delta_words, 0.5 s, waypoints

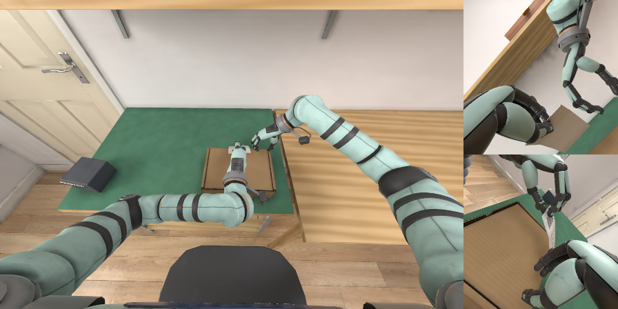R 118 456 370, 0 100 0, -100 0 9, 30, tips 13 18 104, 18 60 105, 3 61 105. L 26 412 318, 3 64 77, -2 77 -64, 0, tips 14 -36 104, 18 -46 102, 4 -45 99. Base. Camera 592, 0 80 60, 100 0 0

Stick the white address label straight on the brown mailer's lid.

R right 0 open 1t500500500i500500500m500500501 L down 33 near 21 cw 3 tipleft 1t500497499i500501499m500501499 B500500500
